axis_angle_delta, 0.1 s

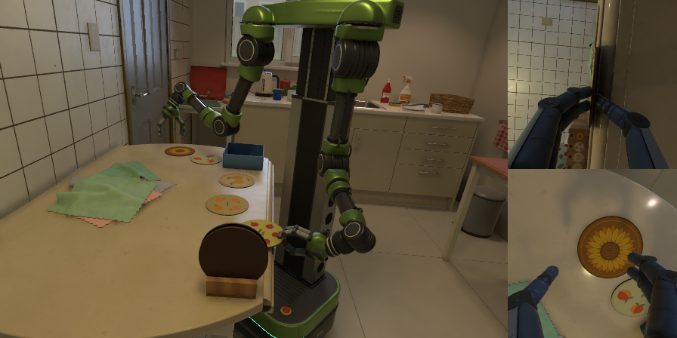R 186 -716 882, 0 0 -100, -97 23 0, 100, tips 0 -59 145, 12 58 146, -12 58 146. L 363 223 780, 40 -92 0, 0 0 -100, 0, tips 0 8 144, 12 -7 146, -12 -7 146. Base. Camera 1061 729 1342, -68 -64 -36, -70 71 6

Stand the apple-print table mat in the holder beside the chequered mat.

right position: 0.0 0.0 0.0; thumb: 0.0 -0.1 0.0; index: 0.0 0.0 0.0; middle: 0.0 0.0 0.0
left position: 0.0 0.0 1.5; rotation: 0.80 -0.21 -0.55 1.0; thumb: 0.0 -2.7 -1.7; index: 0.0 2.3 -1.3; middle: 0.0 2.3 -1.2
base: 0.0 0.0 0.0
